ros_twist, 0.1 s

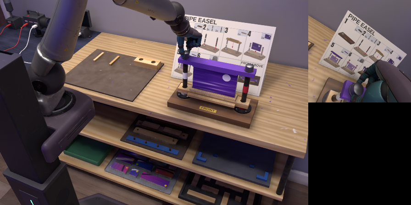R 506 -297 236, 0 0 -100, 98 -20 0, 13, tips 15 27 125, 16 65 125, 7 45 70, -10 42 61, -21 41 56. Base. Camera -499 -653 847, 69 35 -63, 42 -91 -4

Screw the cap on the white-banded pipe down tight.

twist: {linear: {x: 0.000, y: 0.000, z: 0.000}, angular: {x: 0.00, y: 0.00, z: 0.00}}
gripper: {position: 0.019}
thumb: {thumb_x: -0.003, thumb_y: -0.018, thumb_z: 0.003}
index: {index_x: 0.000, index_y: 0.017, index_z: 0.000}
middle: {middle_x: 0.000, middle_y: 0.000, middle_z: 0.000}
ring: {ring_x: 0.000, ring_y: 0.000, ring_z: 0.000}
little: {little_x: 0.000, little_y: 0.000, little_z: 0.000}
cmd_vel: {linear: {x: 0.000, y: 0.000}, angular: {z: 0.00}}
